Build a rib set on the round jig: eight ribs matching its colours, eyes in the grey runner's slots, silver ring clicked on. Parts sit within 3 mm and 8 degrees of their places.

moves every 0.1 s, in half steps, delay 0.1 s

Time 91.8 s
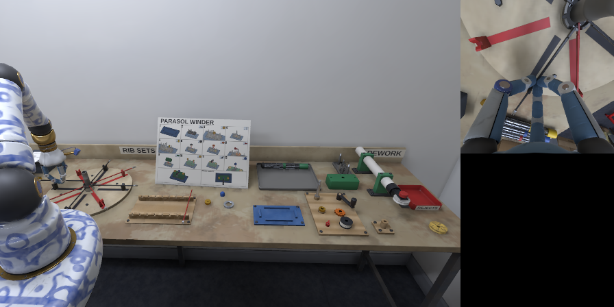C529 R320656474498600500497500400000t500490646i505504646m494504645e350538420

R508508499500498502500
R508508499502498502500
R504506499
R500506500504500501500
R498508500
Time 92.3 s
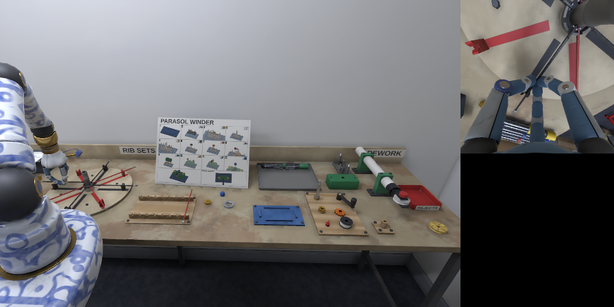C529 R321657474497600502498501400000t500490646i505504646m494504645e351538421

R500510500
R500512500
R500510500
R500508500
hold
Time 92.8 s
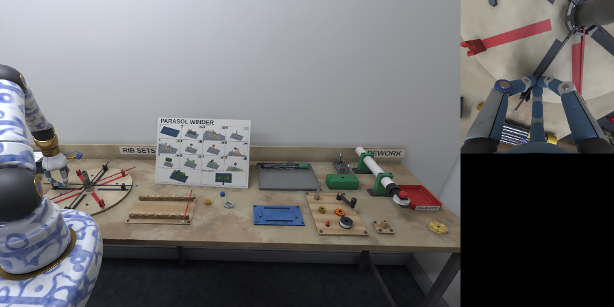C529 R321660474497600502498502400000t500490646i505504646m494504645e350540421

hold
R500500498
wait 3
Rt500508496i491494494m510494494
Rt500499500i499500500m501500500
Ri501500500m499500500
Rt500499500i501500500m499501500
Rt500499499i501501499m498501499
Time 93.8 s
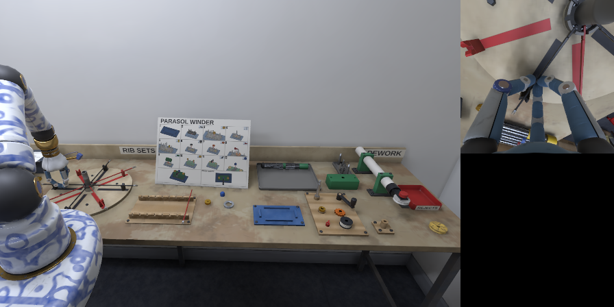C529 R321661474497600503498502400003t500488647i506505647m493505646e350540421

Rt500498499i502501499m498501499
Rt500493500i509504500m494503500
Rm494503501
Rt500497501m495502501
hold
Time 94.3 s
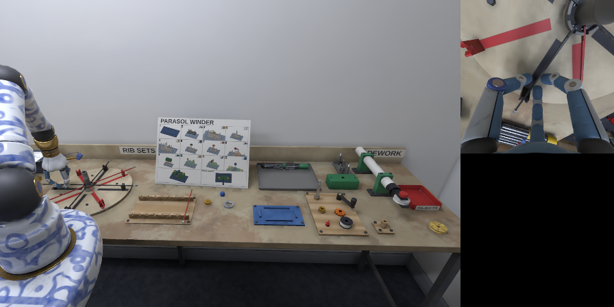C529 R321661474497600502498502400018t500481646i514509646m487508646e350540421

R500490500t500501500i501500500
R502472500
R512448498500512500500
R530428493500530498500
R551414488498550498500e516436454
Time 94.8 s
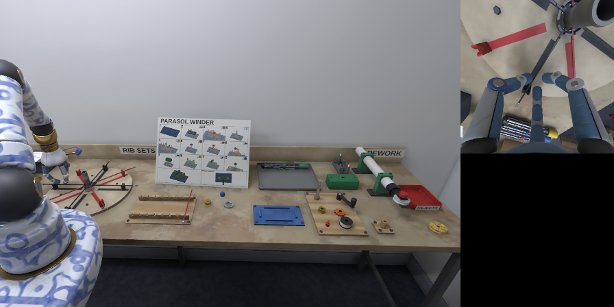C529 R323653474497600503491503400019t500482647i516509646m485508646e351536419

R572408483498570500500e523430447
R588424480498586500500e527438450
R597454478498596500500m499500500e523456461
R601480478498600500500e519470473
R603492480496600499500e517480483
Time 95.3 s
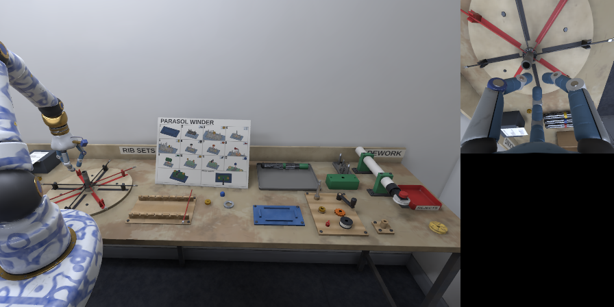C529 R345634468499600504426502433019t500482646i516509646m485508646e358519406

R603498479496600499500e514486488
R601500478498600500500
R601500478498598500500
R603500479498598500500
R601502478498598500500
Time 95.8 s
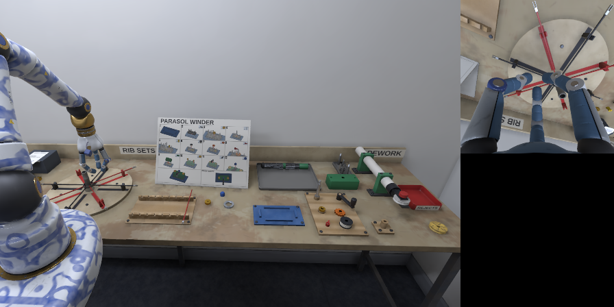C529 R373634462500600502403500522020t500482646i516509646m484509646e363515403

R601500480498600500500e509504510
R601500480498598500500
R599500478498598500500
R601500478500598500500
R601500480500598498500e514516525
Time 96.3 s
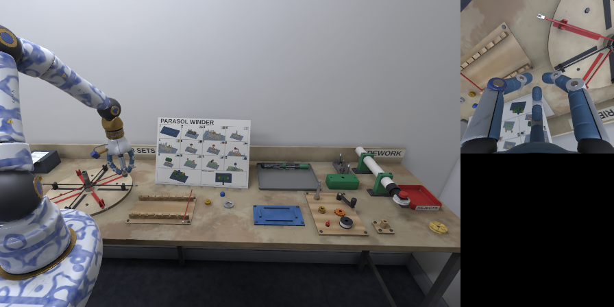C529 R401634456500600500462500593020t500482646i516509646m484508646e368515406

R601500478498598498500e513522531
R601500480500598500500e519524534
R601500480500598500500
R601500478500598498500
R599508478500596498500
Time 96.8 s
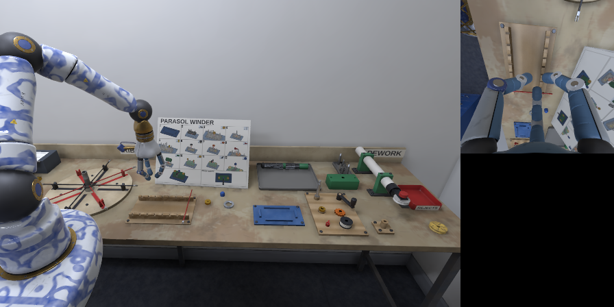C529 R430634450500600500554500584020t500482646i516509646m484509646e374521414

R596522481500594498500e539548549
R586542484500584498500e540558551
R569560485500568498500e545560546
R557570487502556498500e546560540
R550576490502548498500
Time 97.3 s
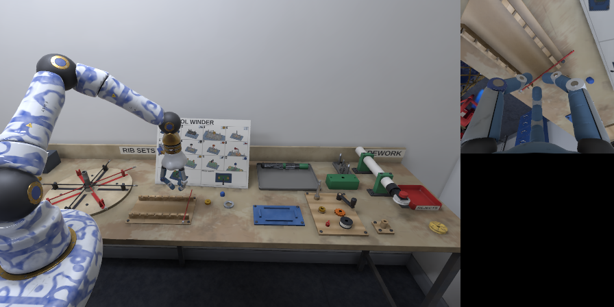C529 R453644445501600499598499522020t500482646i516509646m484509646e385534427

R538570492500538498500
R521558495500522498500
R508544499502510498500
R502536500
R500524500
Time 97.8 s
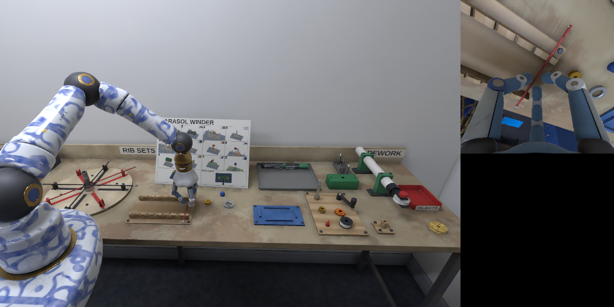C529 R460661443502600500600498496020t500482646i516509646m484509646e395547433

R498510500500498500500
hold
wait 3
Rt500505500i496498500m504498500
hold
Rt500505500i496498500m504498500
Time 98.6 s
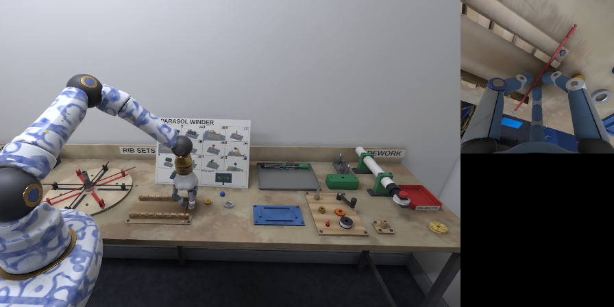C529 R460663443502600500600498497018t500483647i515509646m485508647e396549434

Rt500505500i496497500m505498500
Rt500505500i496497500m504498500
Rt500503500i496497500m505497500
Rt500499500i495497500m500499500
Rt500499499i495496499
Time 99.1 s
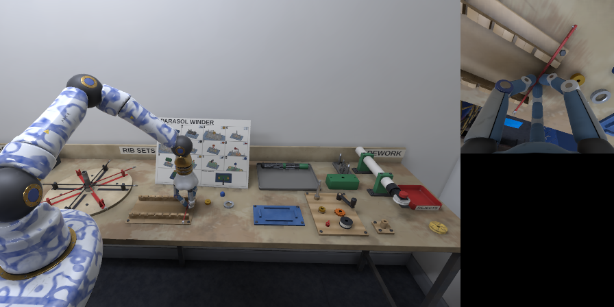C529 R460663443502600500600498497006t500489647i510506647m491506647e396549434

Rt500503499i498498499m503498499
Rt500510496i492495494m511494494
Rt500516493i485491489m517490489
Rt500518490i481488485m519488486
R500490500m519488486
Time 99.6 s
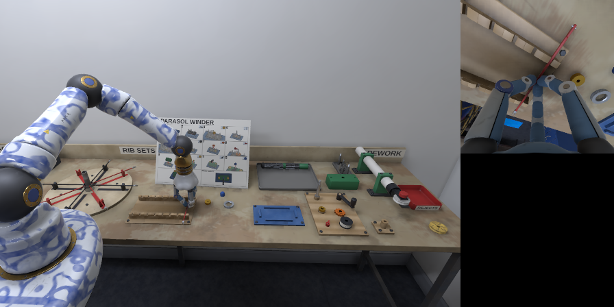C529 R460663443502600500600498497001t500490647i506505646m494505646e396549434

R500472500
R493446503500494500500e478470488
R483420505500484500500e463452480
R472396510498478500500e455436468
R465380513498472500500e450430459
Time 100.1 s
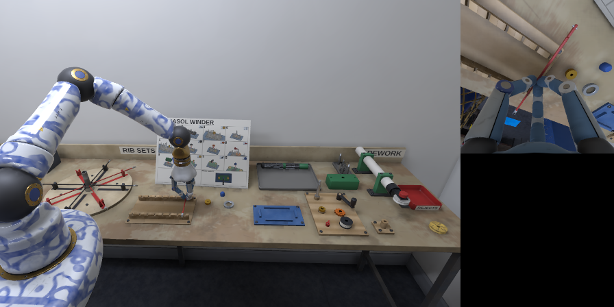C529 R458651444502600500600498503000t500491647i505505646m495505646e391542431

R461376514498468502500e451430451
R459374514498466502500e454434446
R446388519500454500500e453440442
R422412530500434500500
R401444536498418502500
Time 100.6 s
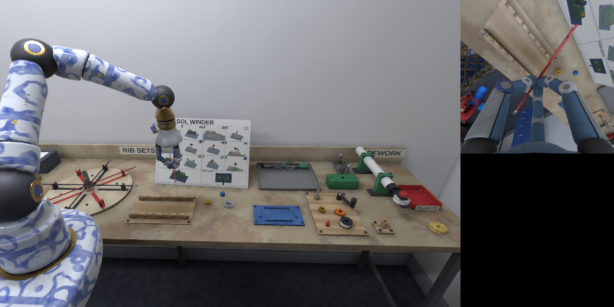C529 R447619449502600501594498535000t500491647i505505646m495505646e378523417

R390476543498408502500
R385496546498404500500e467480466
R385500546498402500500e470486473
R383500546500402502500e477490478
R385500544500404502500
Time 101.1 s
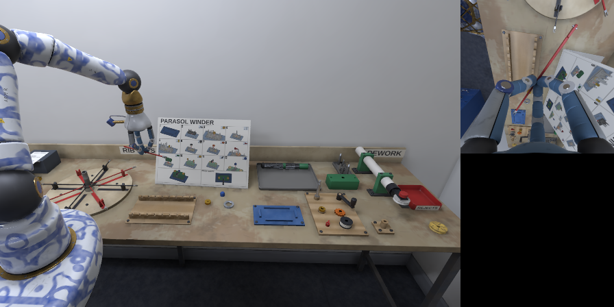C529 R417612461502600500533499594000t500491647i505505646m495505646e367514404

R385500544500404502500
R383498546500404502500
R385498546500404500500
R385500544502402500500e476514508
R385500544502402502500
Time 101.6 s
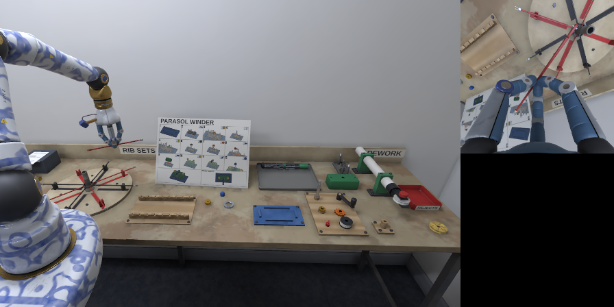C529 R385612473501600500444500583000t500491647i505505646m495505646e362514402

R383500544500404502500
R387500544500404502500
R387500544502404502500
R396510542502412502500e475538530
R411528534502424500500
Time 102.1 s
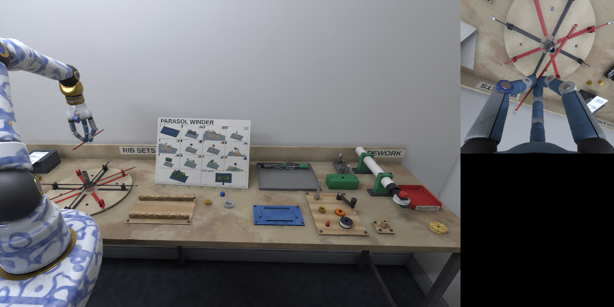C529 R352612486500600501400500504000t500491647i505505646m495505646e357522409

R431548525502440500500
R455560517502458502500
R472564510502472502500
R483564507502480502500
R485562504502484502500
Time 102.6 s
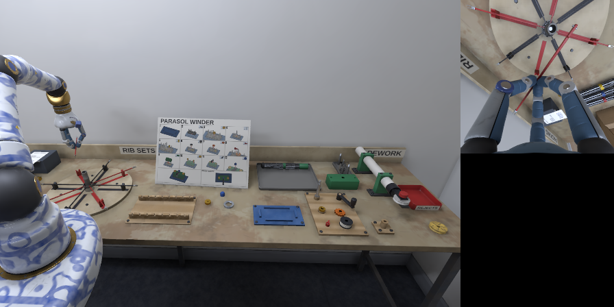C529 R335625492500600501411500454000t500491647i505505646m495505646e351533417

R487560504500484500500
R488560502500484500500
R485560504502486500500
R485558504502486500500e486536514
R485558504500484500500
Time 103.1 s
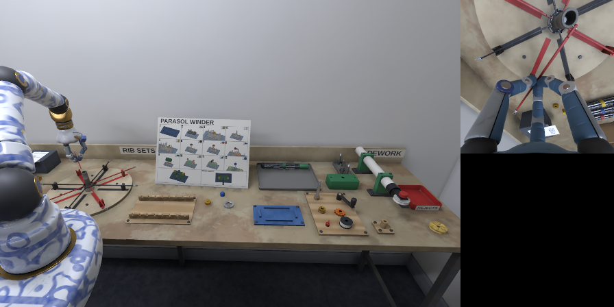C529 R331642493499600501420500440000t500491647i505505646m495505646e349542422

R488554502500486500500
R489544502502488502500
R494530501502492502500
hold
R500502500
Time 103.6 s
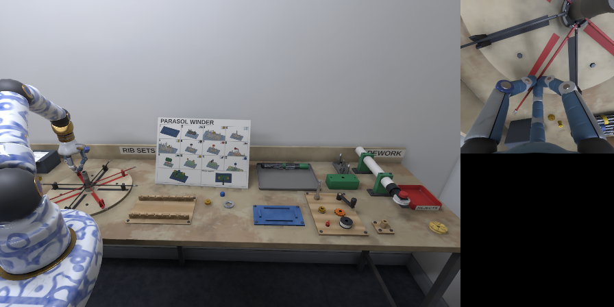C529 R328655494498600501427500431000t500491647i505505646m495505646e347550426

hold
hold
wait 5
R507504497
R511510494502502498500
R509510495504502499500
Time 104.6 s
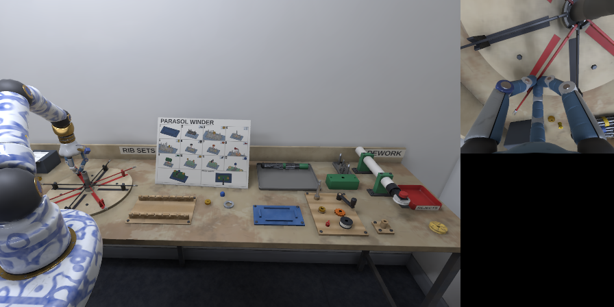C529 R328656493498600502427500431000t500491647i505505646m495505646e347550426

R502506498504500499500
R500506500502500498500
R500506500500500498500
R500508500500500498500
R500510500
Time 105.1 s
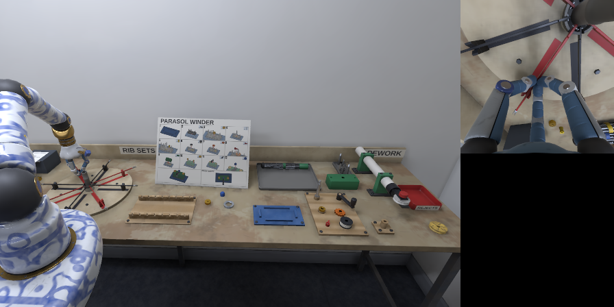C529 R329658493500600504427503432000t500491647i505505646m495505646e346550425

R500512500
R500510500
hold
R500500498
hold
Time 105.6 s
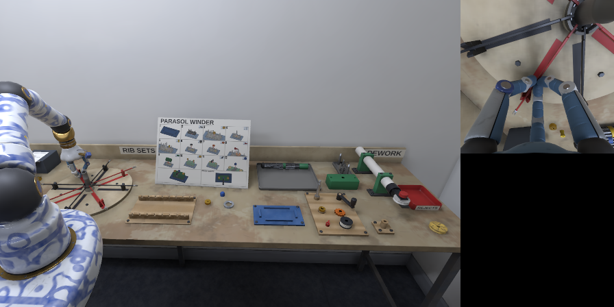C529 R329661493500600504427503432000t500491647i505505646m495505646e346552426

R500500500
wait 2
Rt500513493i486491490m514491490
Rt500504498i495497497m505497497
Rt500499500i501500500m499500500
Rt500499500i501500500m499500500
Rt500499500i501500500m499500500
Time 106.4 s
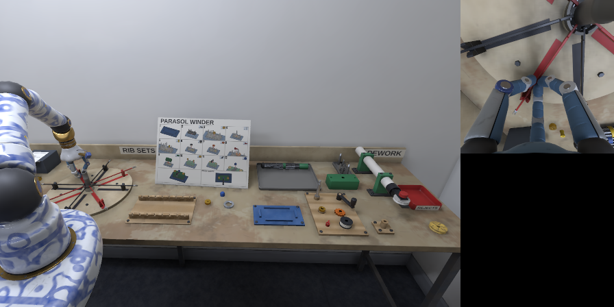C529 R329661493500600504427503432002t500489647i506505646m494506646e346552425

Rt500498499i502501499m498501499
Rt500495499i505502499m495503499
Rt500489499i512506500m488506500
Rt500485500i515507501m485507501
Rt500484500i516509501m483508501
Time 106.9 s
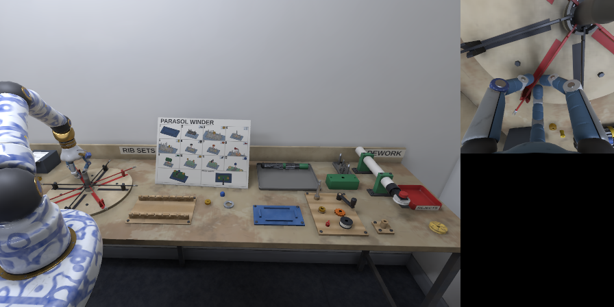C529 R329661493500600504427503432015t500483646i512508645m488509645e346552425

Rt500488501i513507501m487507501
Rt500493500
Rm496502500
hold
R500496500
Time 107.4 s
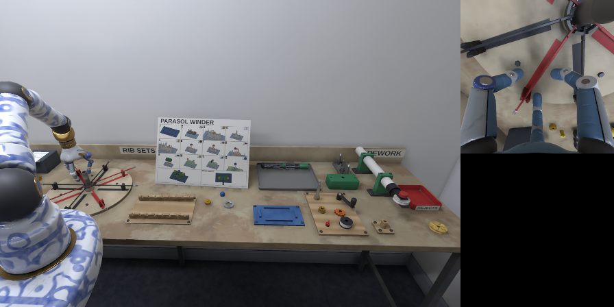C529 R329661493500600504427503432052t500466647i529517647m470517647e346552425

R500480500
R502460498
R509432497500504500500
R519410493500506500500e509442473
R544406479500512500500
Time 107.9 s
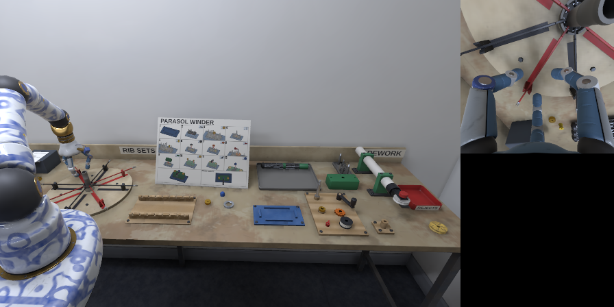C529 R330652493500600504426503433053t500465646i530518647m470518647e347546423

R565414464498522500500
R588446448498530500500
R604480432498536500500
R612496425496538499500
R614500426496538499500e534454465
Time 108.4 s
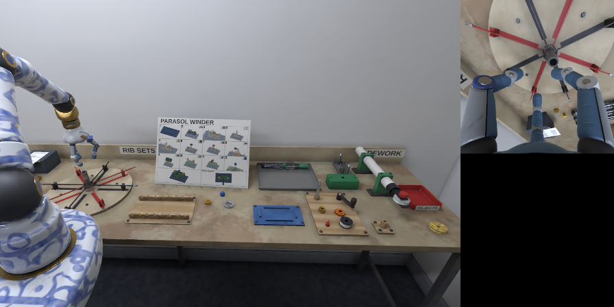C529 R349634481501600504413503451053t500465646i530518647m470518647e356525412

R613500428498538500500
R615502430498538500500
R620502437496540499500
R625502446496540499500
R627504456498540500500e540492501
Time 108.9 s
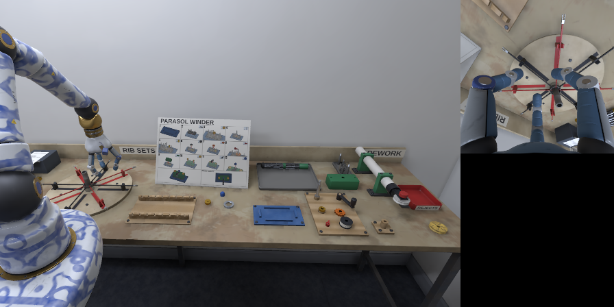C529 R381634462501600503401501485053t500465646i530518647m470518647e368514404

R631506465498540500500
R631506477498540498500
R634506488498540498500
R635506494498538500500
R634506496500538500500e556530540
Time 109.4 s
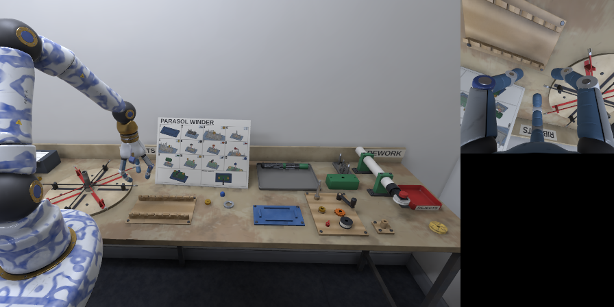C529 R417636453501600501403501524053t500465646i530518647m470518647e382514407

R634508498500540500500e556536540
R634506500500540500500e563542537
R634506498500538500500
R632506498500538498500
R630510497500538498500
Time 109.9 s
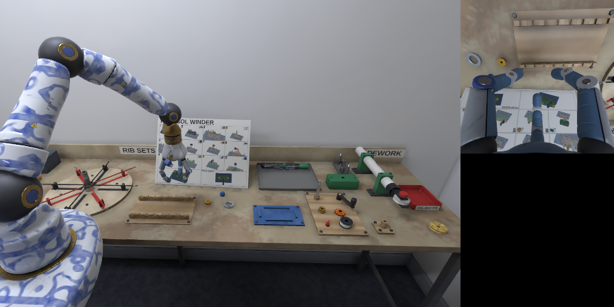C529 R454638452500600500418500558053t500465646i530518647m470518647e400525417

R626518499500536500500
R611534500502532500500e574572520
R595550500502528498500
R575560500500522498500
R557564499500516498500
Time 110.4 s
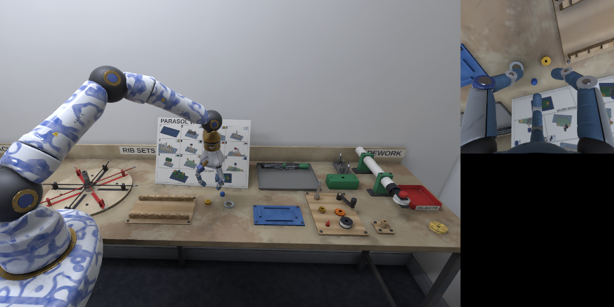C529 R486645451499600499441500581053t500465646i530518647m470518647e421544423

R538554500502512498500
R522538502502508498500
R510520502
hold
hold
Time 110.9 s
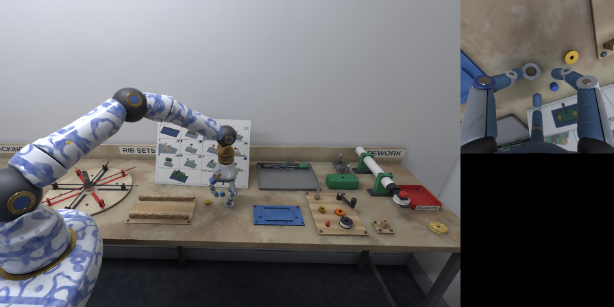C529 R496658451499600499450500586053t500465646i530518647m470518647e430556424

hold
hold
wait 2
R507512495
R516526490
R514534490
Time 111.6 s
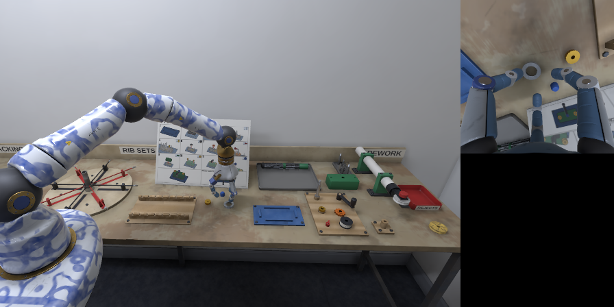C529 R497659451500600500450500586053t500465646i530518647m470518647e431557423

R507534495
R502528498
R502520500
R500510500
hold
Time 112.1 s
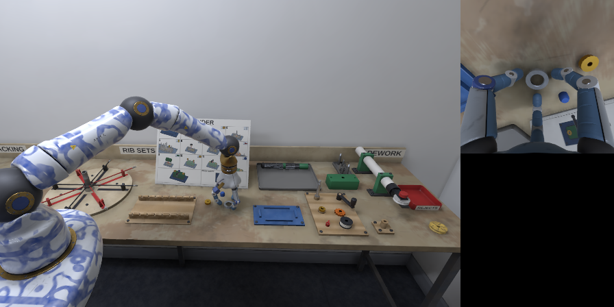C529 R499667450500600500450500586053t500465646i530518647m470518647e434562423

hold
Rt500505500i495497500m504498500
hold
Rt500505500i495497500m504498500
Rt500504500i495497500m504498500
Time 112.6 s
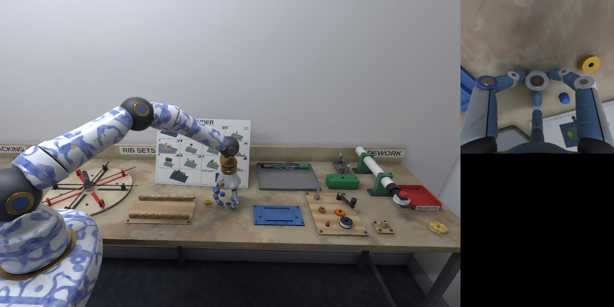C529 R499667450500600500450500586045t500470646i526515647m473516646e434563423

Rt500504500i495497500m504498500
Rt500504500i495497500m504498500
Rt500499500i499499499m504498500
Rt500501500i498499499m500499500
Rt500509497i488493495m510494496
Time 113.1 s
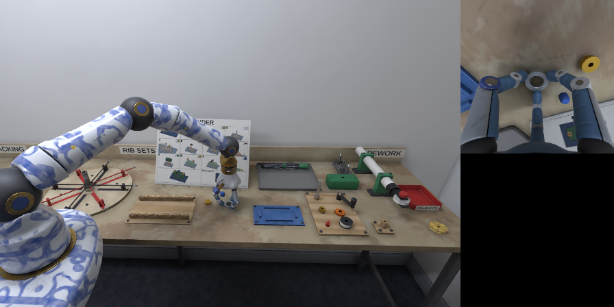C529 R499667450500600500450500586037t500472647i522513647m477513647e434563423

Rt500517493i479488489m519489490
Ri480488490
Rm518490491
R500496498t500507497i488493494m511494495
R500478500t500508497i487493494
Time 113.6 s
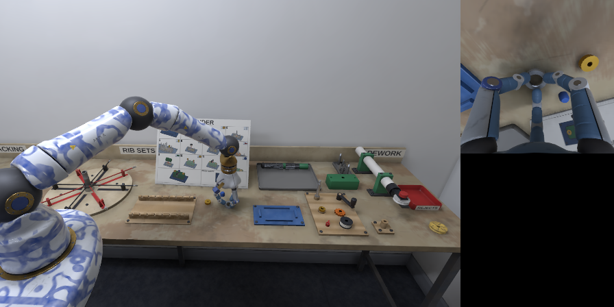C529 R499666450500600500450500586025t500478645i517510645m482510644e434562423

R494446501t500509496i486492492m512493494e480464501
R484414501t500510496i485491492m514493493e469444501
R471396503500498500500t500511495i484491491e460426495
R461386506500496500500t500512495i483490490m516492492e451420492
R438396510498494500500t500513494i482490489m516491491
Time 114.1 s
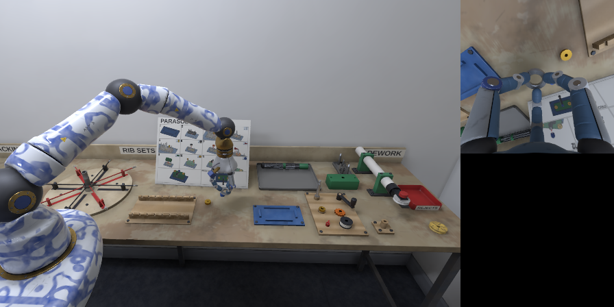C529 R495646450500600500449500586025t500478645i517509645m482510644e428550423

R408420515498492502500t500514494i481489489m517491491
R383450519500492502500t500515493i480489488m518490490
R371476521500490502500i479488487m519490489
R365490522498490502500t500516492i478488486m520489488e410454493
R365498522498490502500e410464491
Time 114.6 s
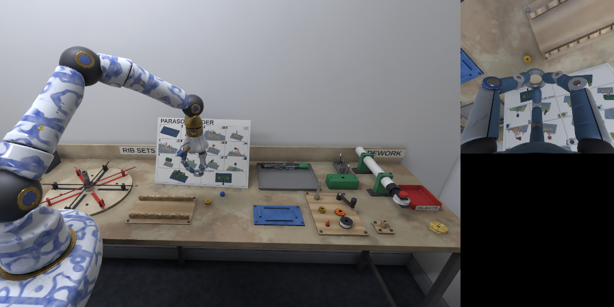C529 R466631455500600501442500581025t500478645i517510645m482510644e406529419

R363500522500490502500e417468484
R363500520500490502500e422472479
R365500520498490502500e427476478
R367500523498488502500t500514494i480489489m518490490e431482478
R367500523500488502500t500512495i484491491m515492492e433486479
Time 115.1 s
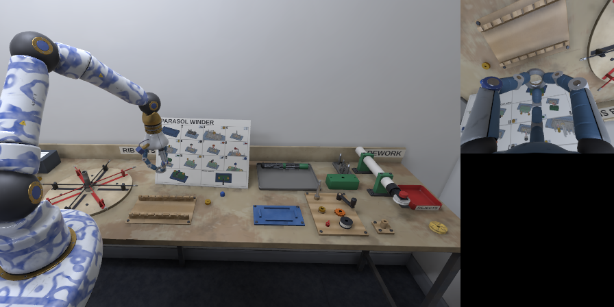C529 R428631461500600500434500575025t500478645i517510645m482510644e383521415

R367500521500490500500t500514494i481489489m517491491
R365500520500490500500t500511495i485491491m514493493
R365500520500490502500
R367498521500490502500e442504482
R367500521500490502500e441510486
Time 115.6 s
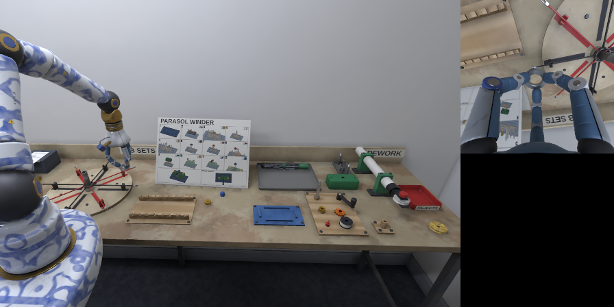C529 R391631467500600500427500568025t500478645i517509645m482510645e366518409

R371502521500490502500e445514489
R379506519500490500500
R392510517500490500500t500513494i482490489m516492491
R404516515500492502500t500511495i484491491m514493493
R423520512502494502500i485491491
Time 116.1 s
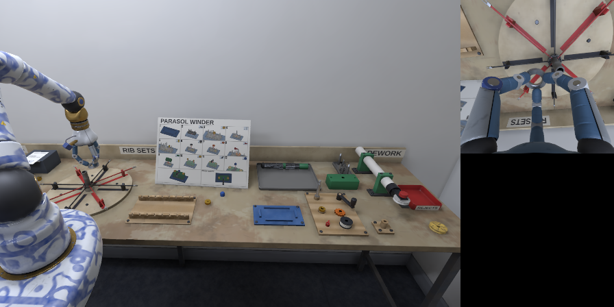C529 R358632472501600500421501561025t500478645i517510645m482510644e351522406

R446520509
R471514505
R488506502
hold
hold
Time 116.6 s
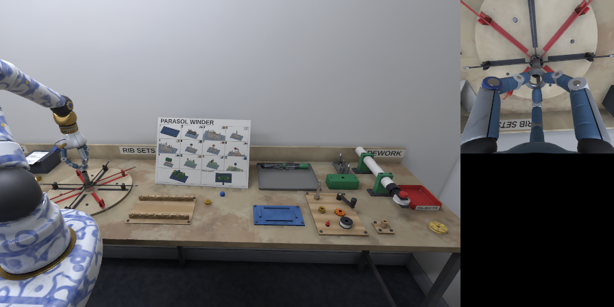C529 R348636474500600500420500560025t500478645i517509645m482510645e345527407

hold
R502500500500498500500
hold
hold
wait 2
R500510500
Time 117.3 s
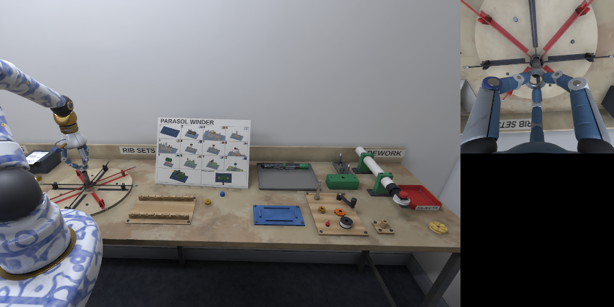C529 R348636474500600500419500559025t500478645i517509645m482510645e346527407

R498520500498500502500
R498524500e492516511
R500524502
R500528500
R500534500
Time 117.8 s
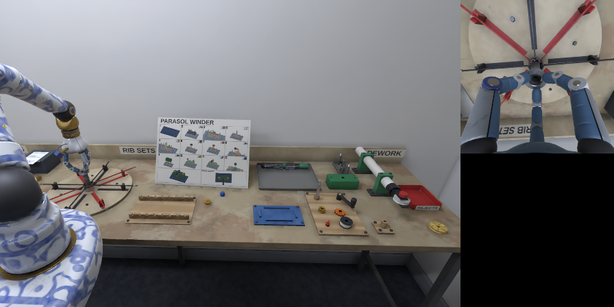C529 R347642474499600499419500559025t500478645i517509645m482510645e344530409

R502536500
R500538500
R500536500
R500534500
R500526500
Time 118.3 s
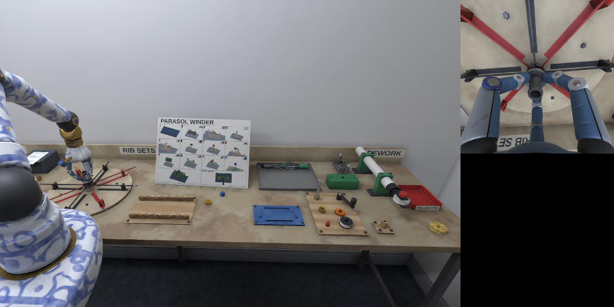C529 R347652474499600499419500559025t500478645i517509645m482510645e344535413

R500518500
R500512500
R500510500
R500514500t500513494i482490489m516492491
R500518500t500515493i480489488m519490490
